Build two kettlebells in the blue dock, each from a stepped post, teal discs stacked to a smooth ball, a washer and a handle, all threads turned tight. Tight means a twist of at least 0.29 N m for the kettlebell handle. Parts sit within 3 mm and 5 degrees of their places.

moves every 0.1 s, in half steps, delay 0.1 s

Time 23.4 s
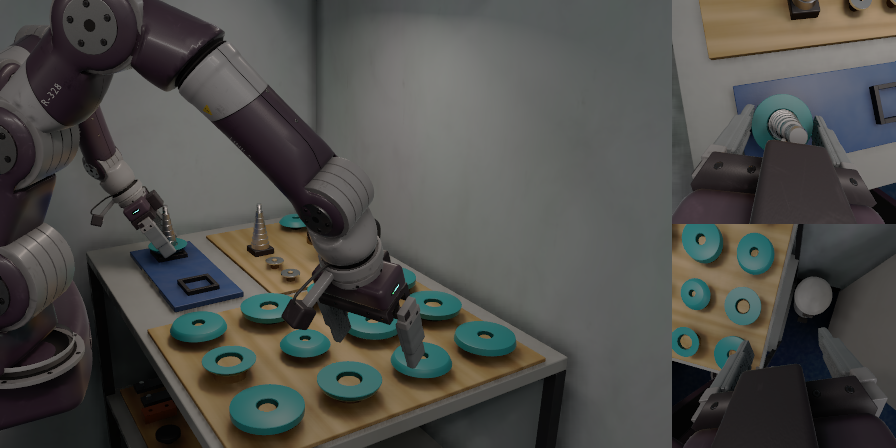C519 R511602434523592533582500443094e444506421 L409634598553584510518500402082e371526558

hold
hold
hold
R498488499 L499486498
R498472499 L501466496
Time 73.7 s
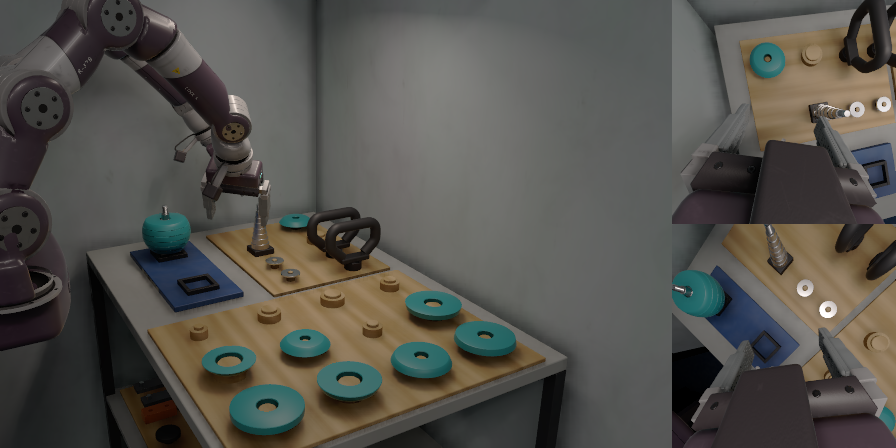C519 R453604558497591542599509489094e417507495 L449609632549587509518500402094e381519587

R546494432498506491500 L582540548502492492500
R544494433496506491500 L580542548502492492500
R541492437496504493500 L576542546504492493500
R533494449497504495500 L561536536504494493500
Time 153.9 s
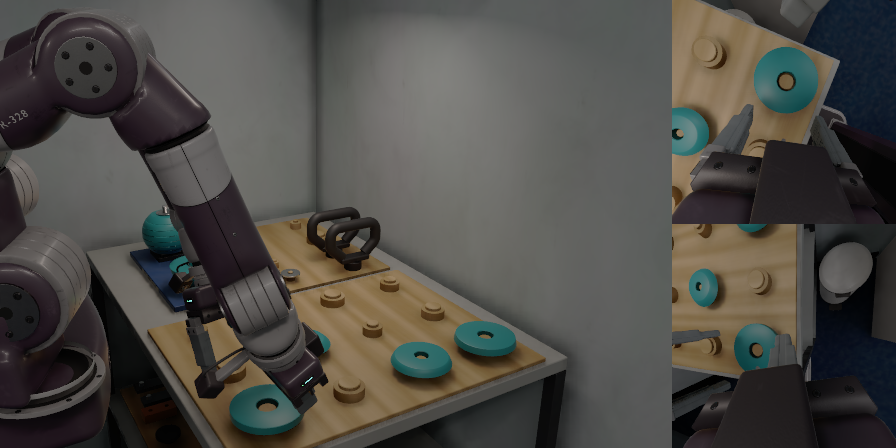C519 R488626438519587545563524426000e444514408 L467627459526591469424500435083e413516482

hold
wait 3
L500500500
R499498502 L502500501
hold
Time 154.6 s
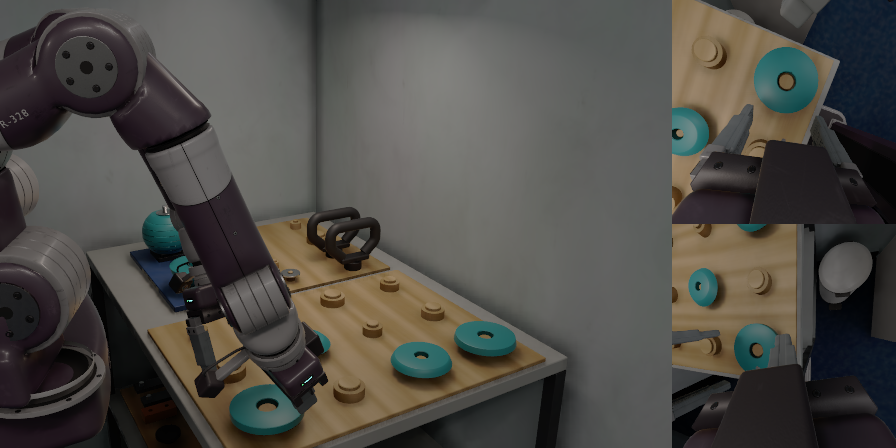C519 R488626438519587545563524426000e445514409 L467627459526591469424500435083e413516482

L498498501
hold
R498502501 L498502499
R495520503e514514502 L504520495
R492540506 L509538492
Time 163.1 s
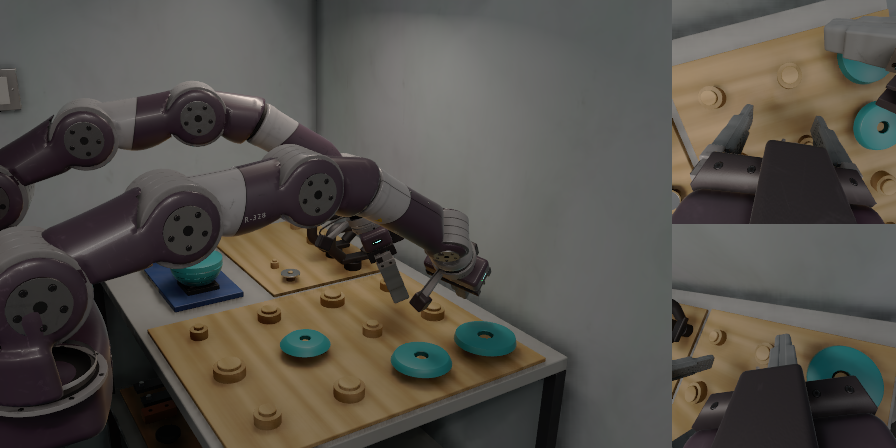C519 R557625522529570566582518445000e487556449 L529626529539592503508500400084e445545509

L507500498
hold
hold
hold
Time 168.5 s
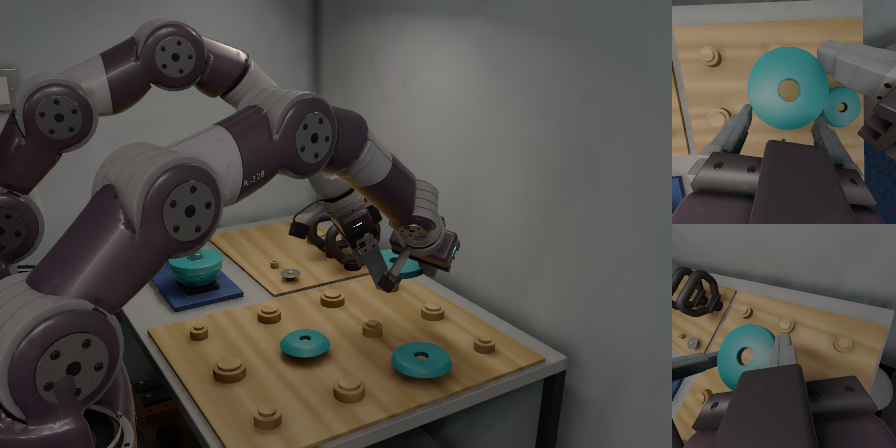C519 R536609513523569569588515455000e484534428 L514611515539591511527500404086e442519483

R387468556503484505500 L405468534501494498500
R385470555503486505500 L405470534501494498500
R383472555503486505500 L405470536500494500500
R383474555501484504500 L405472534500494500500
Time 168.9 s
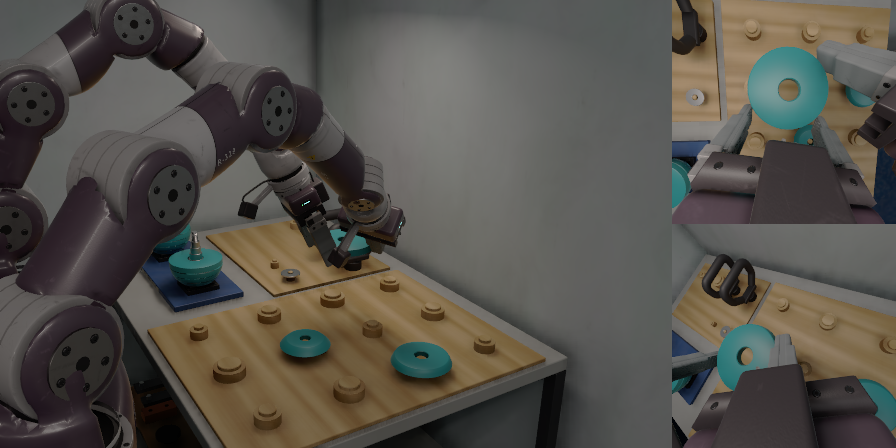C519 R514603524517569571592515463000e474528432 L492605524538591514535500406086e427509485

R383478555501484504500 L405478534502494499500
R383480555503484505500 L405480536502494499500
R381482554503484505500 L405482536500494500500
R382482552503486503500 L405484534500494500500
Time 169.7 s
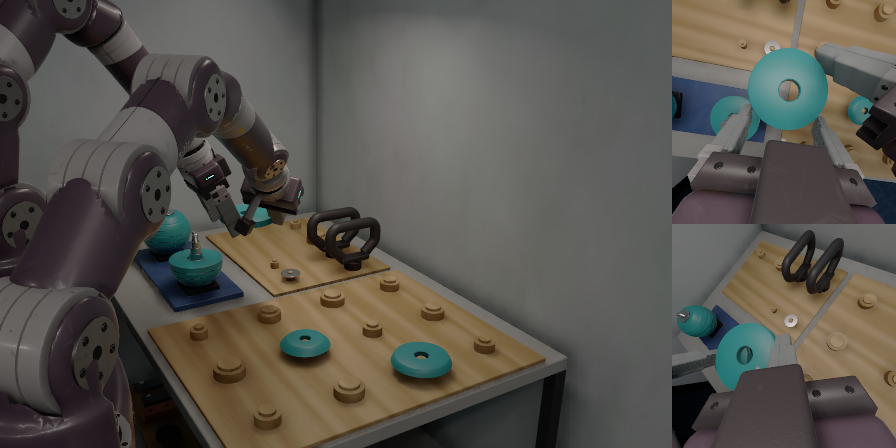C519 R467599547503569572597515482000e452529444 L445601543535592521552500414086e402502484

R387508549501486504500 L410512533502492501500
R394514545501488504500 L417518531502494501500
R416516535503490505500 L438522520500498500500
R442514521503492503500 L464518511500500500500
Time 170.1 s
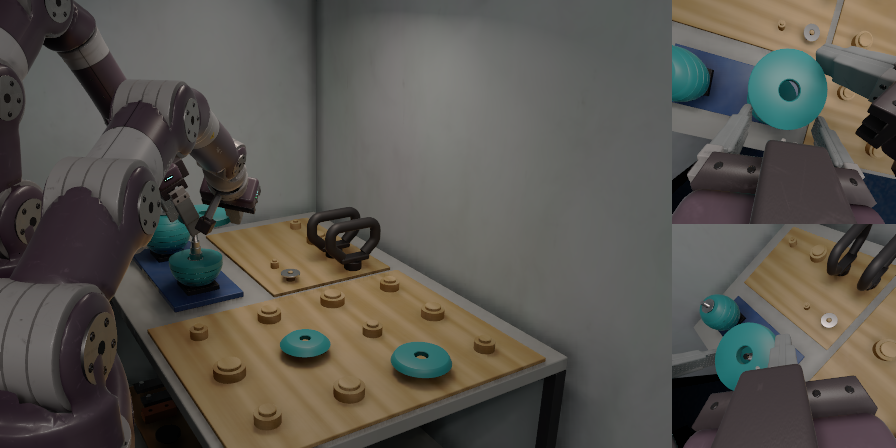C519 R449603555497569572598516489000e446535449 L428604550533592523558500418087e397503487

R466504511 L487510501
L501500496502502499500
hold
hold
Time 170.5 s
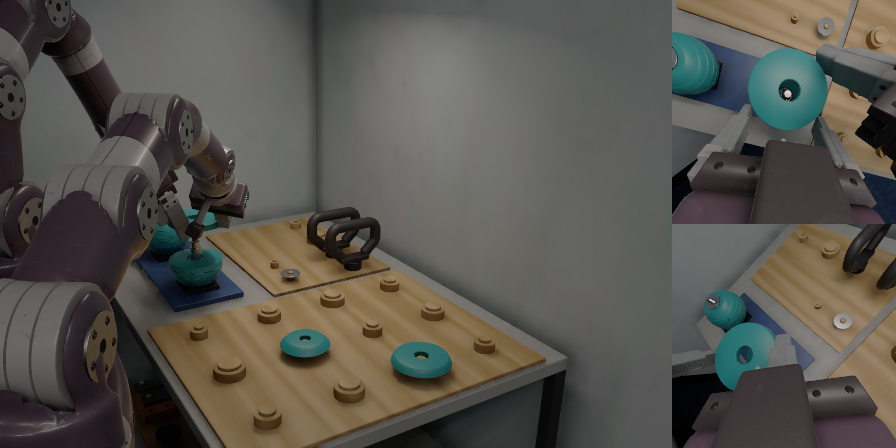C519 R445605558496569572598515491000e443539451 L424607552532592524560500420086e395505489

hold
R486504498 L507510491
R485520494 L505524489
R487538496 L505542489
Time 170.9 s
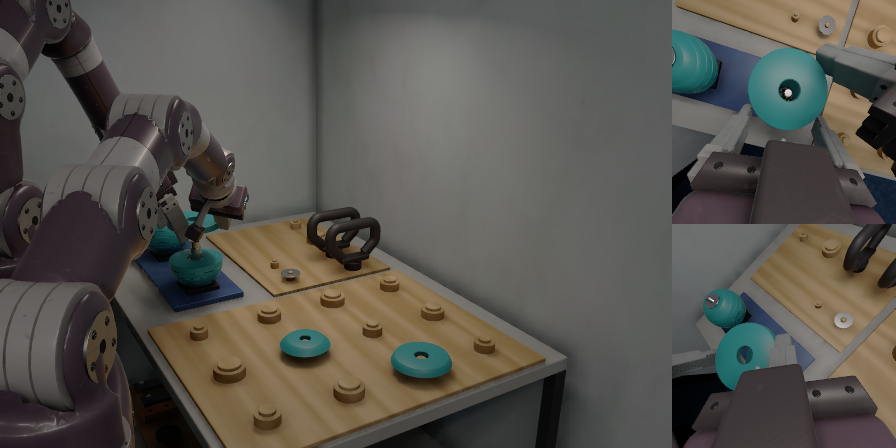C519 R445608557496569572598515491000e443540452 L424610551532592524560500420086e395506490

R486552498 L507554491
R488550499 L507552491
R488538499 L507540491
R487524501 L507528491
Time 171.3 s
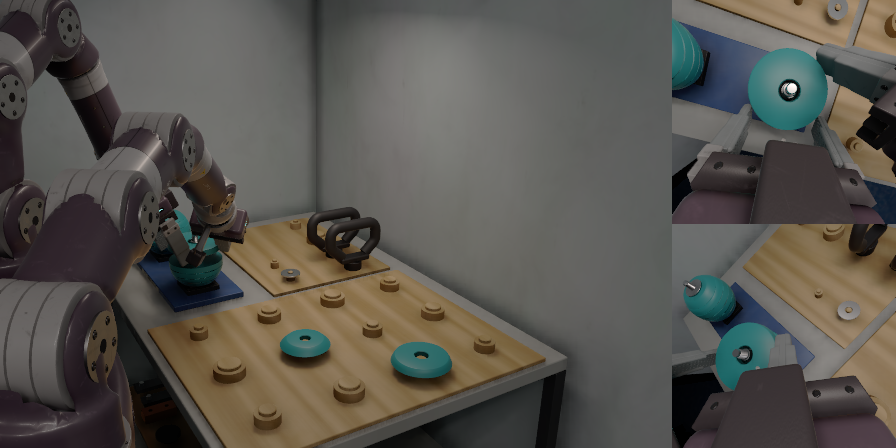C519 R445619557496569572598516491000e443545453 L424620551532592524560500420086e396512494

R488514499 L507518491
R488506499 L507508491
hold
L506498493
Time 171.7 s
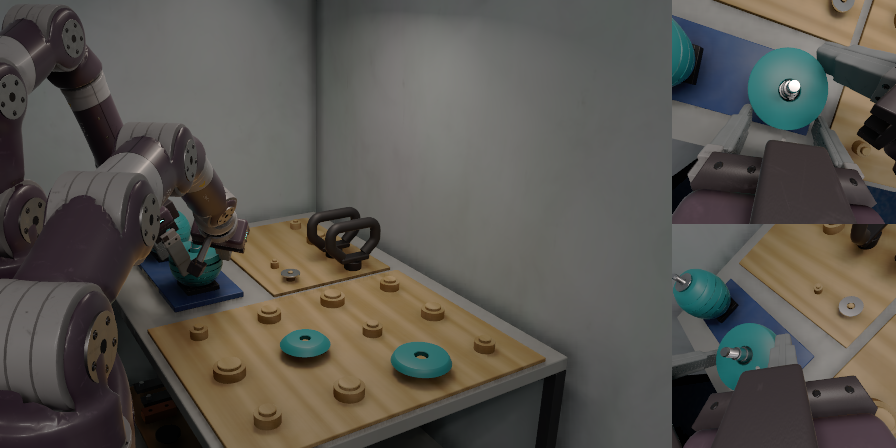C519 R445622557496569573598515491000e443548454 L424624551532591524559501420086e396515496

hold
L505496491498506499507
R494498498 L497496489
R502498499 L486496490501504498500
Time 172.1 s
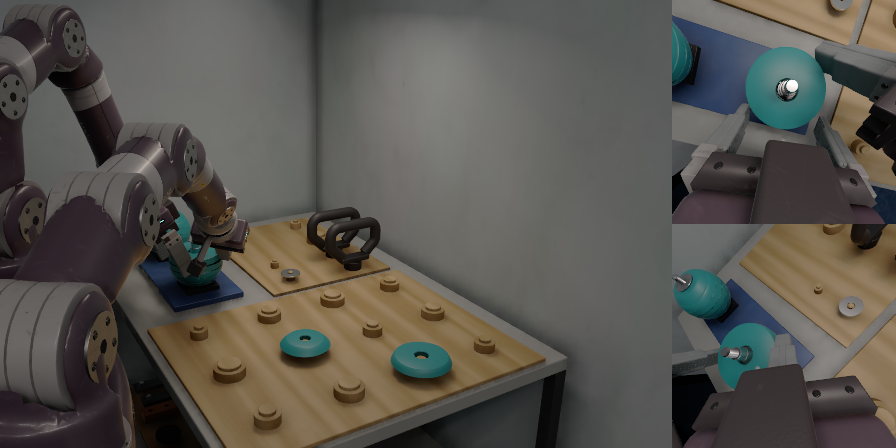C519 R445622557495569573598516491000e443549454 L424624550532592523558500419093e396515496

R509496498 L480496488
R511492497 L480494490
R509480496 L488476492
R510466494 L500454494
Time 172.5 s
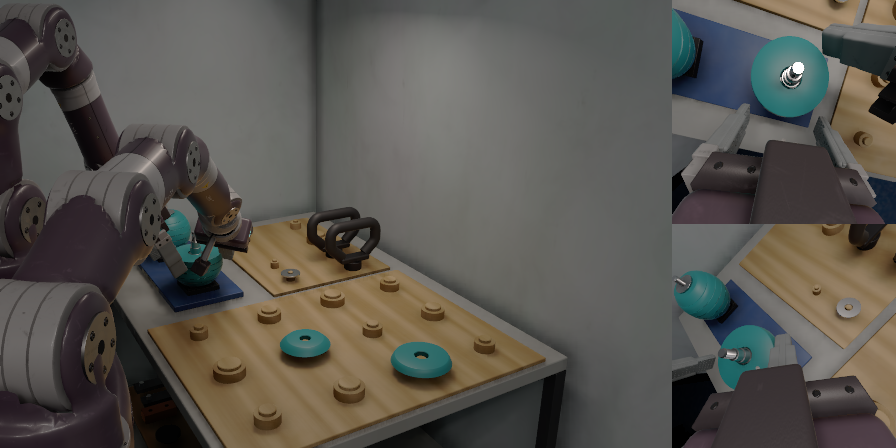C519 R447621557495569573598517492000e445548454 L420622549534591523558500418093e394514493

R522460481 L521434485500506500500
R541464466500502500500 L541424472500510500500
R562476451500504500500 L563434460500516500500
R577488440500504500500 L578456451500520500495
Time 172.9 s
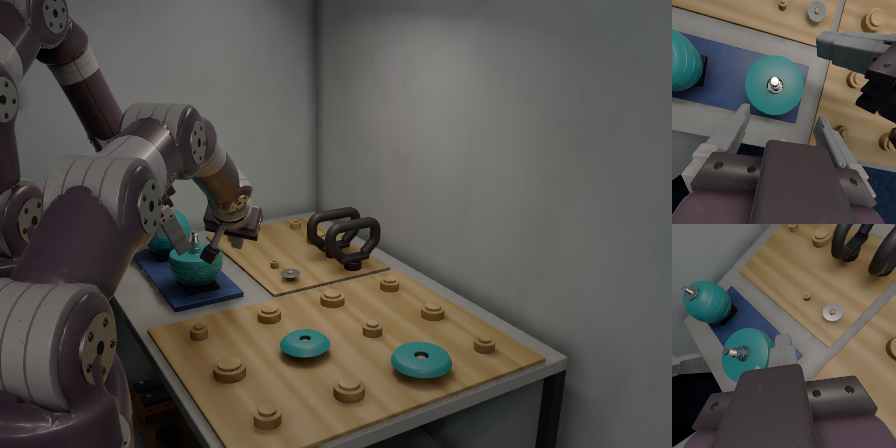C519 R453614553495568573598517491000e447542451 L426609545534591522554500416093e395507487

R585498434500504500500 L585476447500522500500
R587504433500504500500 L587488448500522500500
R587508433500504500500 L586498445499522498500
R585510434500504500500 L586502445499522498496
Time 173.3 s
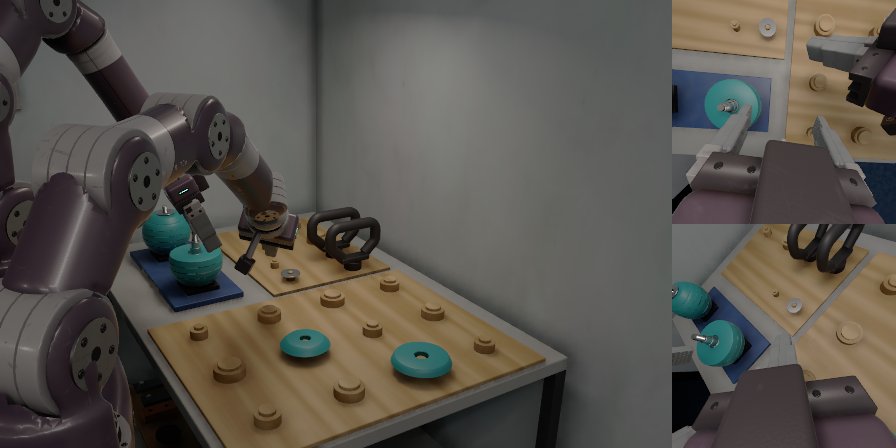C519 R472614539497568573598517488000e455538442 L444605534536592517540501408088e400503482

R585510434498504499500 L585506447499522498500
R587512435498504499500 L585510447501522498500
R587512433500506500500 L584514445501522498500
R585512432500506500500 L586516445499522498495
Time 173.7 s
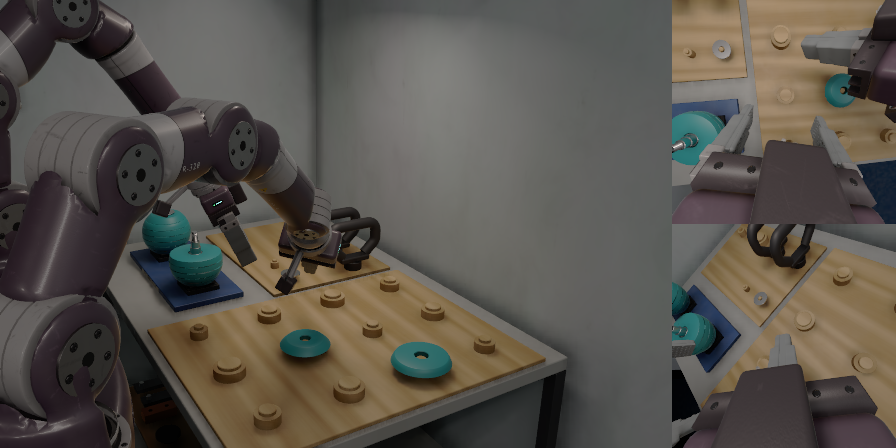C519 R492617524500568573597517484000e466538431 L465608522539592510523501403084e409505481

R585512434 L586518443499522498500
R585512434498504499500 L584520445501522498500
R587512435498506499500 L584522445501522498500
R585512434 L586524445499522498500
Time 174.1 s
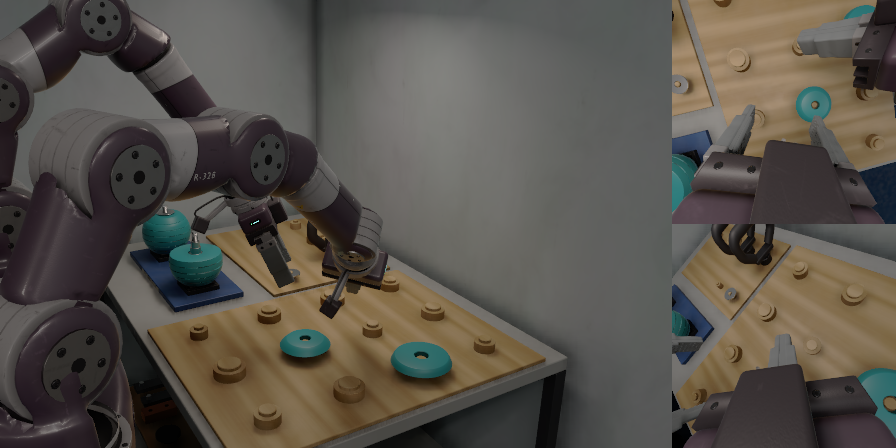C519 R511620510502568573597517481000e474540424 L483613510540592503507501400079e421509481

R585512434501504498500 L586526445499522498500
R585510434501506498500 L586526445501522498500
R585510434500506500500 L584526445501520498500
R582510436500504500500 L583528446499520498500
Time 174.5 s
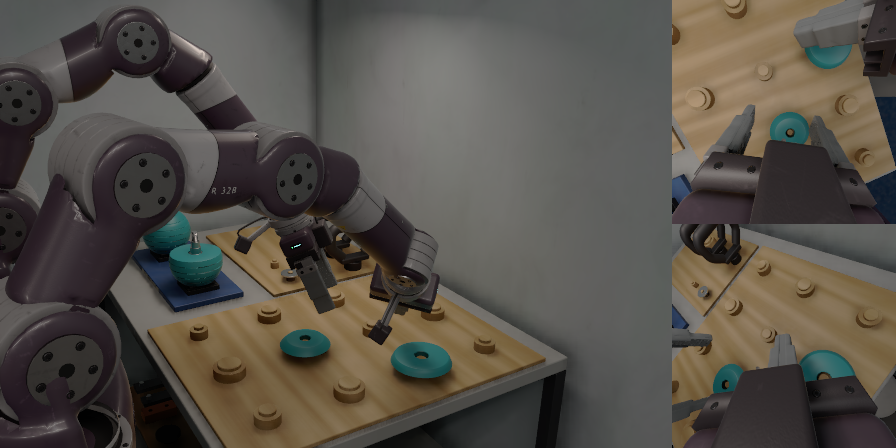C519 R529622496504568573596517478000e484543417 L501619499540592497491500400079e434517480

R582510436500504500500 L583530446499522498500
R579508441500504500500 L581528448499522498500
R563506451499504498500 L564522456501516498500
R543504464499504498500 L544516469501512498500
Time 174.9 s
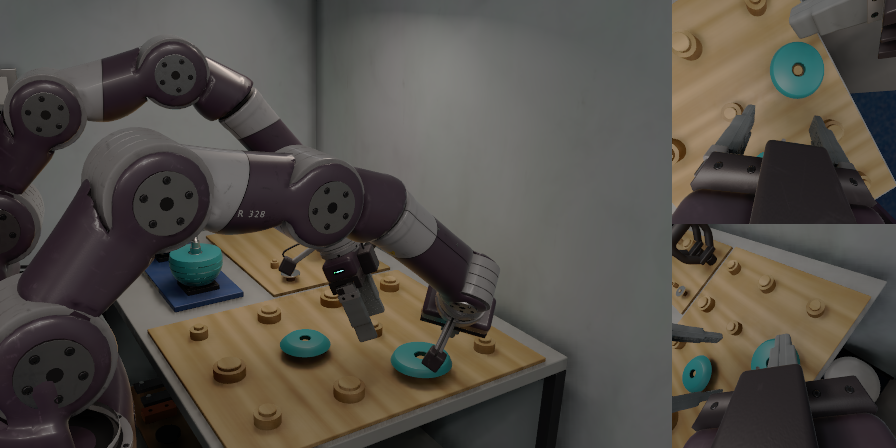C519 R545625485506568573595518476000e491547412 L516625490539592491478500402079e444524478

R522498481 L521508483
L508500494
hold
hold
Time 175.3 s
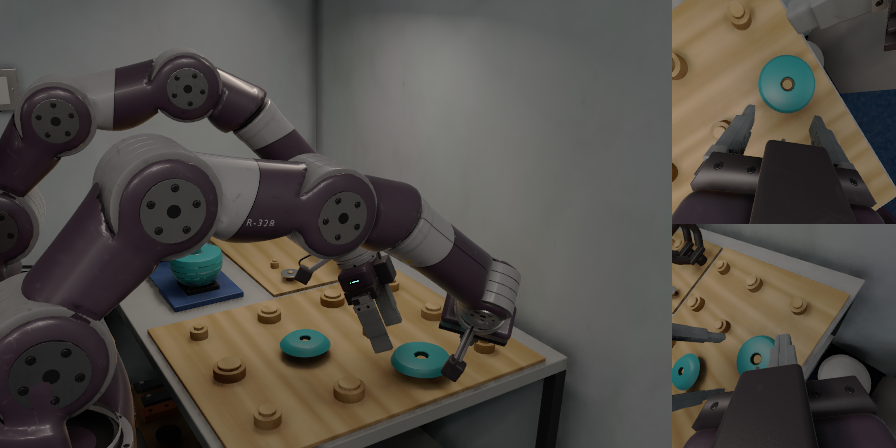C519 R549625481507568573595517475000e494548410 L521627487539592490474500403079e448528477

hold
R494514500 L504514499
R489530501 L509528496
R491538502 L509536496
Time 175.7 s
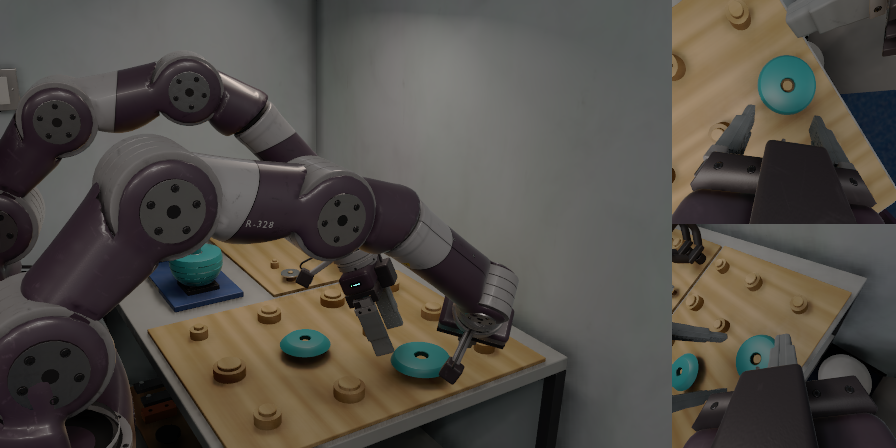C519 R548627481507569572595517475000e494549410 L522629486539592490474500403079e449530477

R496538501 L505538497
R496534499 L501534498
R496526499 L498526499
R489514501 L505514497
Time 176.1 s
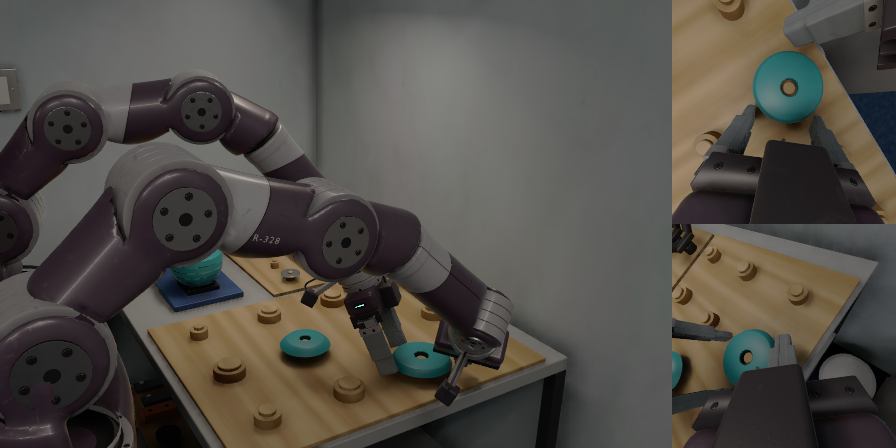C519 R548635482507569572595517475000e495555411 L523637486539592490474500403079e452536477

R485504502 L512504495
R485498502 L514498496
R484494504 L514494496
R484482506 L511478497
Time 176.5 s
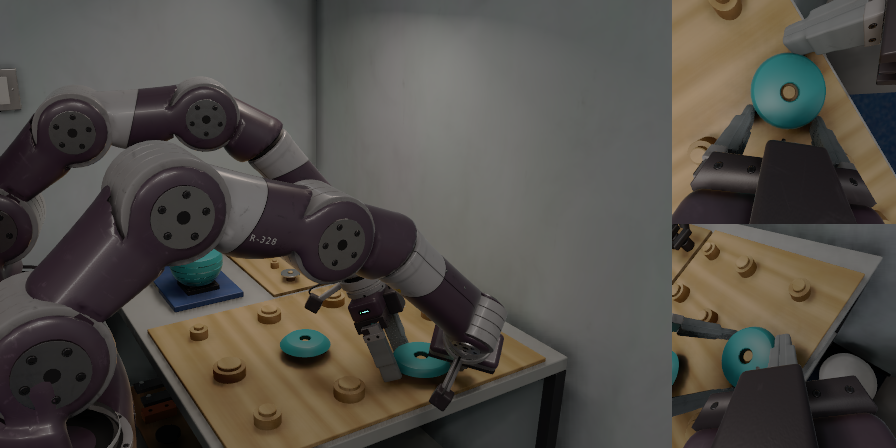C519 R546636482509569572595516474000e494555411 L525639485538592490475500403081e454538477

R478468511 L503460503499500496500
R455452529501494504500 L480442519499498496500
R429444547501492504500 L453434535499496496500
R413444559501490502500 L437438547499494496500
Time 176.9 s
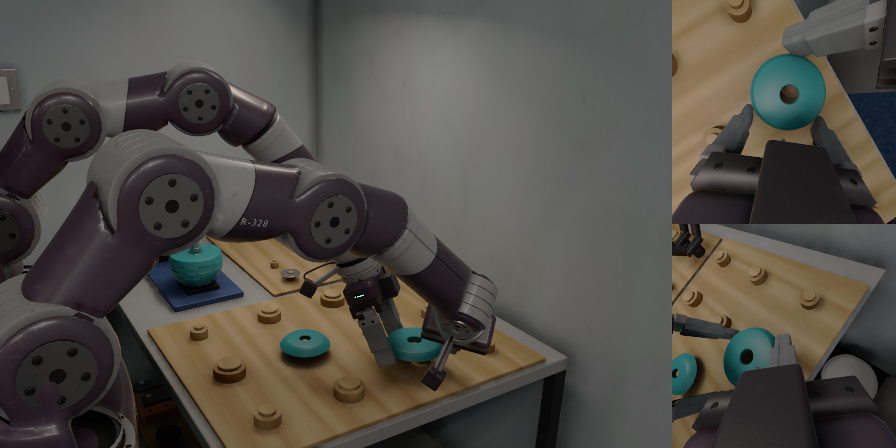C519 R542629485507569572595516475000e491550412 L521631488538592491477500403086e451533478

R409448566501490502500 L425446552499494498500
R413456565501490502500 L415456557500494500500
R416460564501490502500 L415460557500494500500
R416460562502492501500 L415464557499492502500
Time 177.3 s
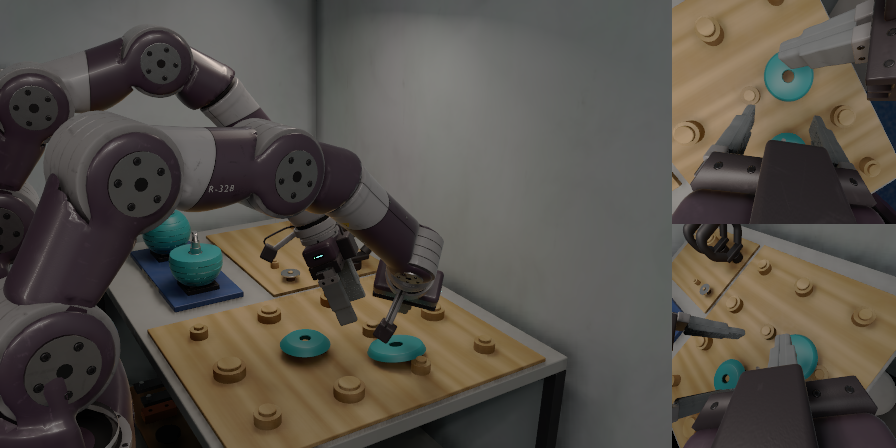C519 R523619499502569573597517481000e482541417 L505620500541591493481500402079e438521482

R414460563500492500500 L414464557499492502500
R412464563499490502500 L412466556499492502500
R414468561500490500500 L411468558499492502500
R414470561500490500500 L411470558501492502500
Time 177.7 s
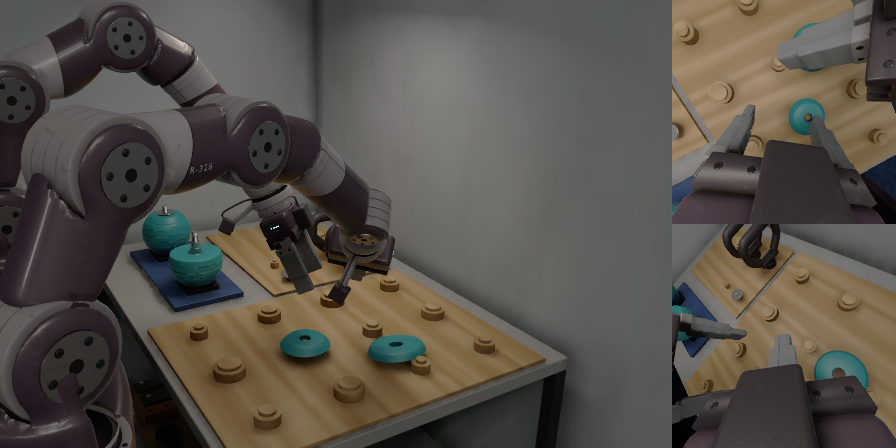C519 R505611513497569573598517487000e473535423 L487613513541591494487499401079e425514485

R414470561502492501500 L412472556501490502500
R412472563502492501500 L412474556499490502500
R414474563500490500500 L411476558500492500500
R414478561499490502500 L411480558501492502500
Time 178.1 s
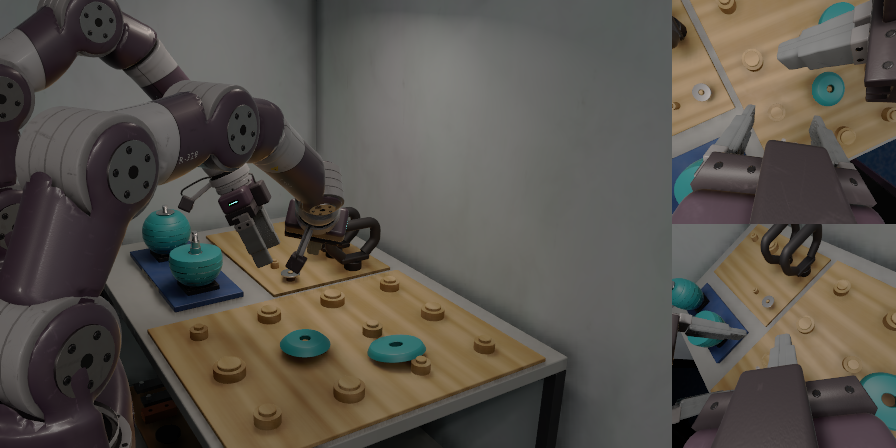C519 R484605529492569572598517494000e463533432 L466607527542591497494499400079e410509488

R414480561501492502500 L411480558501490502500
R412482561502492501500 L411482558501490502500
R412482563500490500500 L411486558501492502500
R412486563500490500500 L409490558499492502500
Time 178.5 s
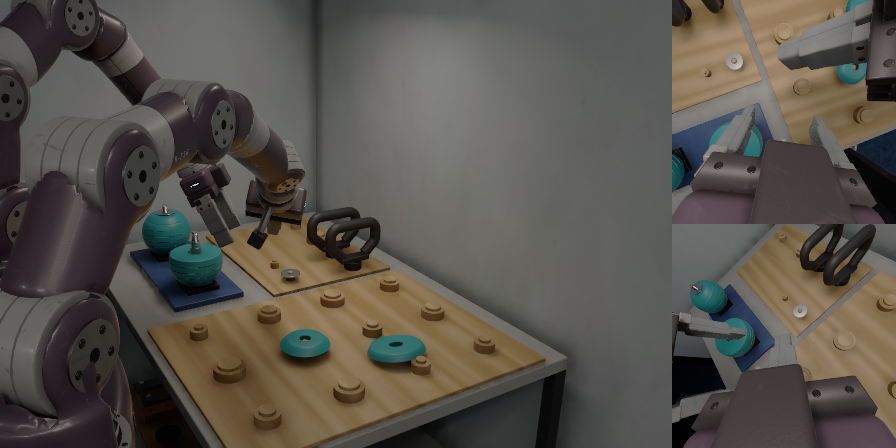C519 R468602541488569572599517500000e457534438 L450604539542591500500500400079e404507490

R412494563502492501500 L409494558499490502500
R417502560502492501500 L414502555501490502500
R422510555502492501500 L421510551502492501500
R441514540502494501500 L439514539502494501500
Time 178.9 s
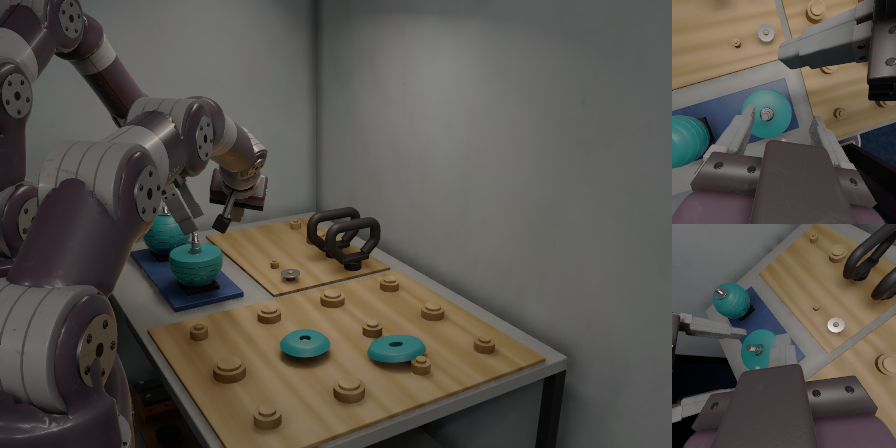C519 R449602555483569570598517506000e450540448 L431604551541591502506499400079e397509495

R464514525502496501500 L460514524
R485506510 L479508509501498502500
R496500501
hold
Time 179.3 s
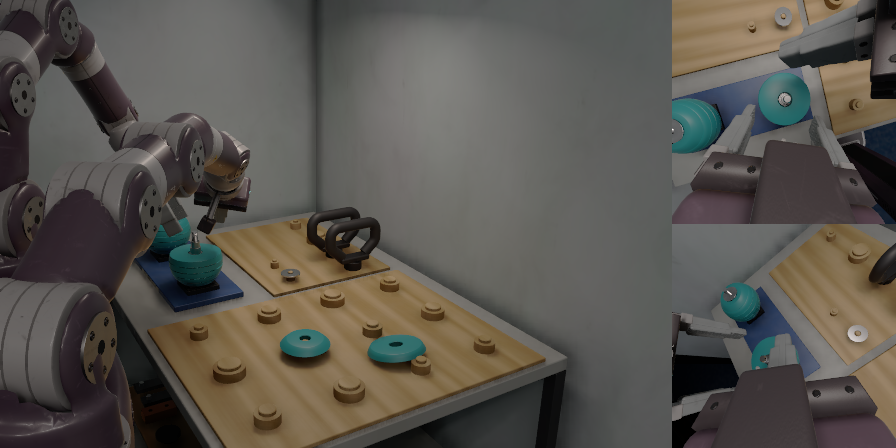C519 R442604561482569570598518508000e446548453 L424607556541591503509500400079e394511500

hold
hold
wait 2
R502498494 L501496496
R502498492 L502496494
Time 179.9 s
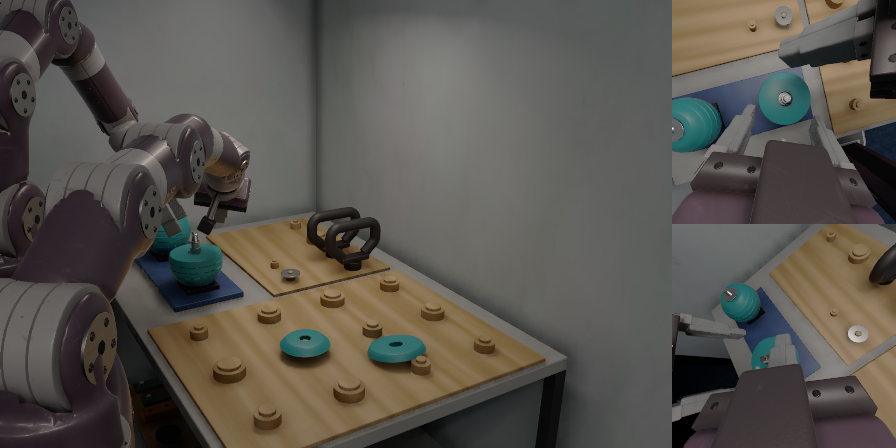C519 R442604561482568571598518508000e446548453 L424607556541591504509500400079e394511500

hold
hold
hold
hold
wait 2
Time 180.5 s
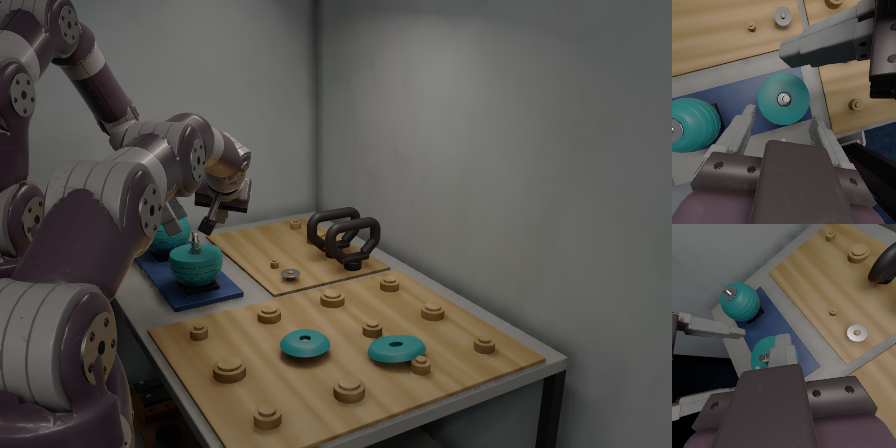C519 R443604560482568571598518508000e446548452 L424606556541591504509500400079e394511499

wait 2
R514500485501500498500 L518490488500500500497
R533502470 L539480478500500500493
R557506452499500498500 L564478466
R575510438497502495500 L581482456500500500494
